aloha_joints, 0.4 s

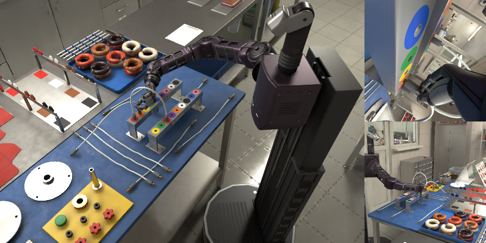R joints 52 57 -67 76 -21 55 -1, 556 -182 147, 79 57 -24, -59 81 0, 0, tips 12 33 105, 20 46 106, 5 43 106, -8 34 51, -17 34 45. Torso joints 752. Base. Camera 447 786 1077, -5 -68 -73, -100 8 0
[0.916, 0.991, -1.175, 1.327, -0.366, 0.963, -0.019, 0.00, 0.012, 0.033, 0.105, 0.020, 0.046, 0.106, 0.005, 0.043, 0.106, -0.008, 0.034, 0.051, -0.017, 0.034, 0.045, 0.752, 0.000, 0.000, 0.000]

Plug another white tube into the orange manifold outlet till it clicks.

[0.901, 0.981, -1.172, 1.304, -0.363, 0.974, -0.039, 0.00, 0.014, 0.047, 0.100, 0.019, 0.038, 0.103, 0.004, 0.035, 0.102, -0.008, 0.035, 0.048, -0.018, 0.036, 0.042, 0.751, 0.000, 0.000, 0.000]
